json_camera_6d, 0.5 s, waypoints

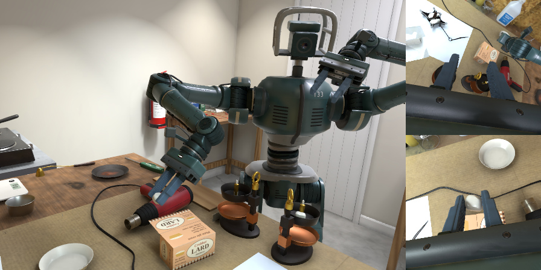R -108 146 710, -61 75 -25, -63 -26 73, 26. L 301 -104 737, -63 69 -35, -75 -43 50, 45. Base. Camera 1394, 5 -97 -25
{"right": {"position": [-0.108, 0.146, 0.710], "rotation": [-0.483, -0.605, -0.633, -0.629, -0.264, 0.731], "gripper": 0.026}, "left": {"position": [0.301, -0.104, 0.737], "rotation": [-0.197, -0.579, -0.791, -0.753, -0.427, 0.500], "gripper": 0.045}, "base": [0.000, 0.000, 0.000]}

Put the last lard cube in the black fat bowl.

{"right": {"position": [0.092, 0.095, 0.742], "rotation": [-0.342, -0.472, -0.813, -0.851, -0.212, 0.481], "gripper": 0.026}, "left": {"position": [0.301, -0.104, 0.737], "rotation": [-0.197, -0.579, -0.791, -0.753, -0.427, 0.500], "gripper": 0.045}, "base": [0.000, 0.000, 0.000]}
